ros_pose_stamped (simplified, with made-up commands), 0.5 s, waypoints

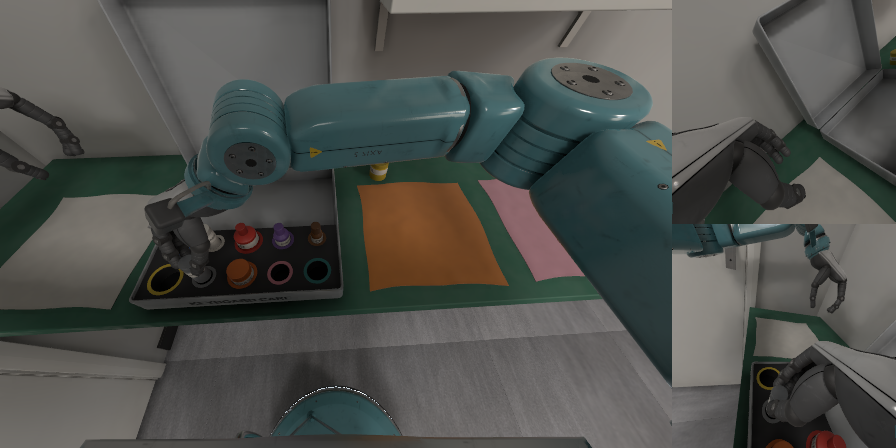R 379 210 86, -40 19 -90, 48 88 -3, 17, tips 15 29 124, 22 60 126, 4 61 125. L 523 437 152, -3 -21 -98, -99 15 0, 43, tips 15 -18 124, 21 -76 126, 4 -76 126. Base. Camera 234 0 374, 59 0 -81, 0 -100 0
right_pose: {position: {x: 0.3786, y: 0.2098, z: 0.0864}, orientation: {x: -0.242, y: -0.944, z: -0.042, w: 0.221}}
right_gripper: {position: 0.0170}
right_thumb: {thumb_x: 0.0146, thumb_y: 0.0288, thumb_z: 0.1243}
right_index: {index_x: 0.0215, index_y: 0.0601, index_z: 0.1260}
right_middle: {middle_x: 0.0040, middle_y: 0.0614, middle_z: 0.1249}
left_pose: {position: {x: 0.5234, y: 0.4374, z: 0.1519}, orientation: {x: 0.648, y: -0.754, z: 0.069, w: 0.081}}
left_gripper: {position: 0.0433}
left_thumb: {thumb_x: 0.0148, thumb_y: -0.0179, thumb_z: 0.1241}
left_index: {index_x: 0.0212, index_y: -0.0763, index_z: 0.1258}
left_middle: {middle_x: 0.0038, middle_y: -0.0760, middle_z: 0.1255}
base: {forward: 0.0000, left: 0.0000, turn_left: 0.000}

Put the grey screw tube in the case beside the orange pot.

right_pose: {position: {x: 0.3787, y: 0.2099, z: 0.0789}, orientation: {x: -0.242, y: -0.944, z: -0.042, w: 0.222}}
right_gripper: {position: 0.0028}
right_thumb: {thumb_x: 0.0166, thumb_y: 0.0407, thumb_z: 0.1213}
right_index: {index_x: 0.0209, index_y: 0.0522, index_z: 0.1236}
right_middle: {middle_x: 0.0042, middle_y: 0.0577, middle_z: 0.1233}
left_pose: {position: {x: 0.5234, y: 0.4371, z: 0.1517}, orientation: {x: 0.648, y: -0.754, z: 0.069, w: 0.081}}
left_thumb: {thumb_x: 0.0150, thumb_y: -0.0176, thumb_z: 0.1241}
base: {forward: 0.0001, left: -0.0006, turn_left: 0.000}
